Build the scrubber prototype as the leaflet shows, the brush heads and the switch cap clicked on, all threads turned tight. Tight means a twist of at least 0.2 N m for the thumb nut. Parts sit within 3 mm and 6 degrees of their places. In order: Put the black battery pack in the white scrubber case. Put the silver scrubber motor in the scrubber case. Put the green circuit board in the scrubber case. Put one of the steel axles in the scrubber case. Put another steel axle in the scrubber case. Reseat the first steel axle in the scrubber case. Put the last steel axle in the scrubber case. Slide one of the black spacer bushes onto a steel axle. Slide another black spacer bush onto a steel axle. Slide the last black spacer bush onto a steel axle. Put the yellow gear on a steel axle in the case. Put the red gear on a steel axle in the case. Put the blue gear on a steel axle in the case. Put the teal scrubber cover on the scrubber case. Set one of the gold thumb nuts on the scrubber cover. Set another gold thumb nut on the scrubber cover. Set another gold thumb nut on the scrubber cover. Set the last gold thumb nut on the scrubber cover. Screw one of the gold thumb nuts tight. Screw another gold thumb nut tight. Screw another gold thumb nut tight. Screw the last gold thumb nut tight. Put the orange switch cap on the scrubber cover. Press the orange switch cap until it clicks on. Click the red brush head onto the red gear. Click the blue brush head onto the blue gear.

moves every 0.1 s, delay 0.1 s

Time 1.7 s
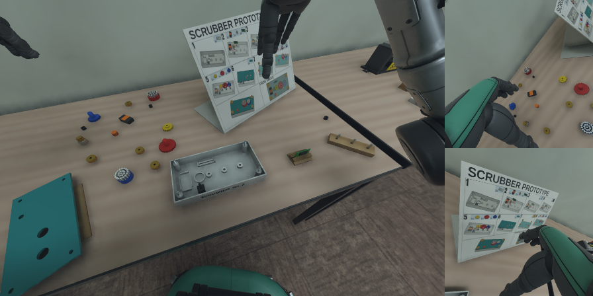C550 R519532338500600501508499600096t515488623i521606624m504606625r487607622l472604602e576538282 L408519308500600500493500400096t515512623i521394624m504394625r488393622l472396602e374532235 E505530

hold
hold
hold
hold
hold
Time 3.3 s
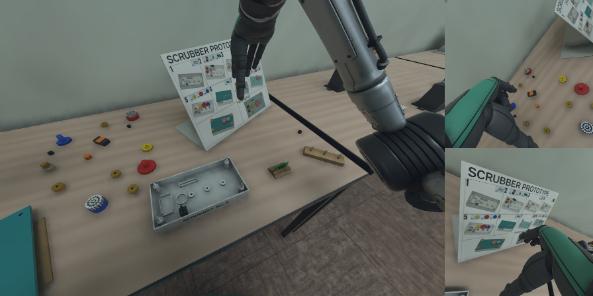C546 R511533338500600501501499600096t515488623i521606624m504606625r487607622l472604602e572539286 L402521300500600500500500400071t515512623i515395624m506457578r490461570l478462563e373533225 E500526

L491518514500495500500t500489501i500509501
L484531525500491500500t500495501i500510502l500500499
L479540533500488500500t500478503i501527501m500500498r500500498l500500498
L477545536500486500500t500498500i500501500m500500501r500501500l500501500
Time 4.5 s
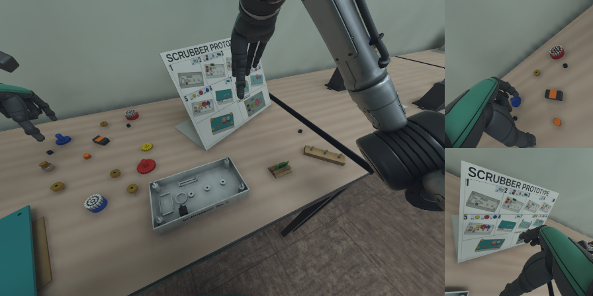C546 R511532337500600501501499600096t515488623i521606624m504606625r487607622l472604602e572539286 L382560331501600499538499408054t515500625i515406626m506456574r490460566l478461560e375541230 E500526

hold
hold
B498496499
B492489497
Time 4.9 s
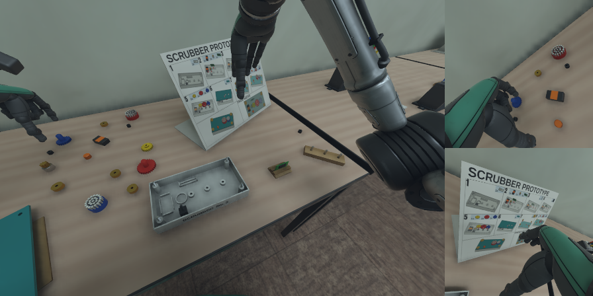C546 R511532337500600501501499600096t515488623i521606624m504606625r487607622l472604602e571539286 L381560331500600500539500408055t515501624i515406626m506456574r490460566l478461560e375541230 E500526

B487482495
B487482495
hold
hold
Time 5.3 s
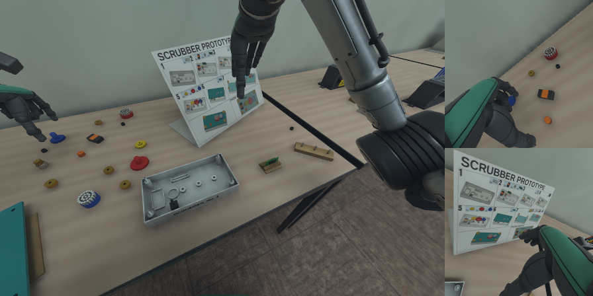C546 R510532337499600501501499600096t515488623i521606624m504606625r487607622l472604602e571539287 L381559331500600500539500408055t515501624i515406626m506456574r490460566l478461560e374541230 E500526

hold
hold
hold
hold
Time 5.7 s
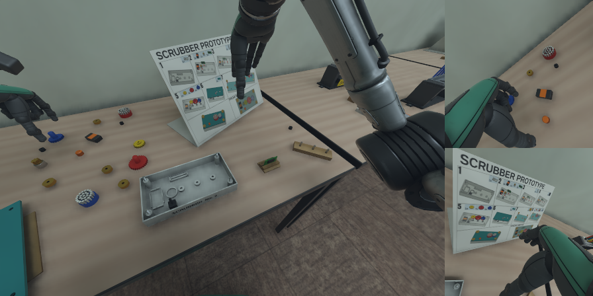C546 R511533337500600500501500600096t515488623i521606624m504606625r487607622l472604602e572539286 L382560331500600500539500408055t515501624i515406626m506456574r490460566l478461560e376541229 E500526

hold
hold
hold
hold
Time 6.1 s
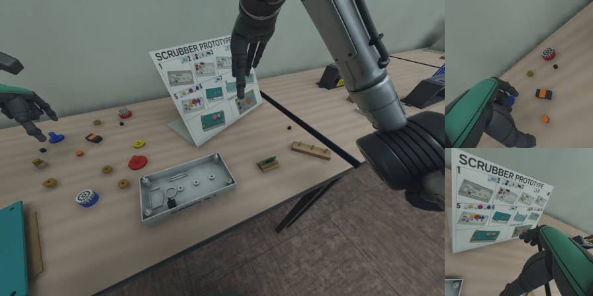C546 R511533337500600501501499600096t515488623i521606624m504606625r487607622l472604602e572539286 L381560331500600500539500408055t515501624i515406626m506456574r490460566l478461560e375541230 E500526

hold
L501504506500492500500
L503509513500483500500
L505513519500475500500
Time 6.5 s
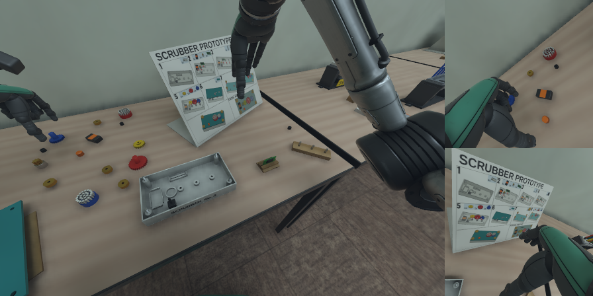C546 R511532337500600501501499600096t515488623i521606624m504606625r487607622l472604602e571539287 L381561332500600500543500410055t515501624i515406626m506456574r490460566l478461560e375542232 E500526

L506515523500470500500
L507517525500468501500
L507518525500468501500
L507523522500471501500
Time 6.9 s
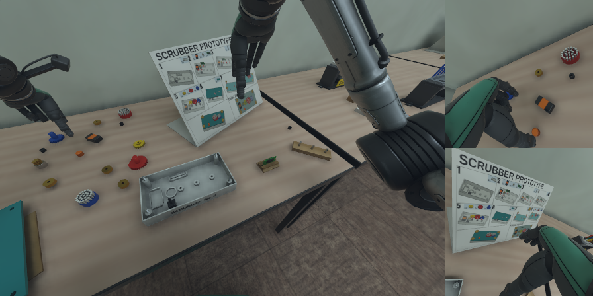C546 R511532337500600501501499600096t515488623i521606624m504606625r487607622l472604602e571539286 L384567341501600500575500434055t515501624i515406626m506456574r490460566l478461560e384552248 E500526

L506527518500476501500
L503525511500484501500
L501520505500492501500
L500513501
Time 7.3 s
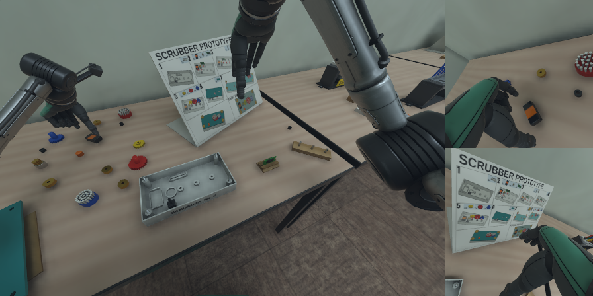C546 R511532337500600501501499600096t515488623i521606624m504606625r487607622l472604602e571539286 L386577348500600500593500463055t515501624i515406626m506456574r490460566l478461560e394557260 E500526

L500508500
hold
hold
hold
